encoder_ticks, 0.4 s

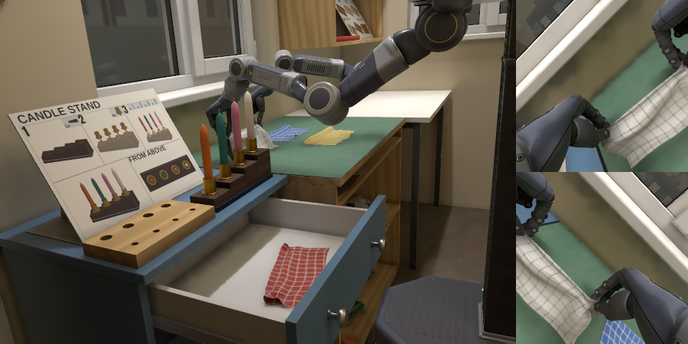R joints 8 63 -47 53 27 -69 24, 699 -82 850, -1 0 -100, 100 10 -1, 0, tips 15 39 125, 28 50 126, 7 51 127, -10 43 56, -22 42 51. L joints 7 61 -31 50 25 -68 5, 713 121 851, 0 0 -100, -98 21 0, 0, tips 15 -41 125, 22 -53 126, 6 -51 126, -10 -43 56, -22 -42 51. Torso joints 506. Base. Camera 22 1285 1121, 43 -86 -29, -90 -43 -8
2135,2770,1515,2651,2355,1265,2326,0,15,39,125,28,50,126,7,51,127,-10,43,56,-22,42,51,2131,2741,1692,2614,2332,1278,2105,0,15,-41,125,22,-53,126,6,-51,126,-10,-43,56,-22,-42,51,506,0,0,2048

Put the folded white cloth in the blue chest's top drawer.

2173,2763,1513,2802,2351,1147,2362,0,19,74,108,19,36,119,4,32,116,-10,43,56,-21,42,51,2167,2719,1694,2775,2325,1151,2136,0,19,-74,108,19,-34,118,4,-35,116,-10,-43,56,-21,-42,51,506,0,0,2048
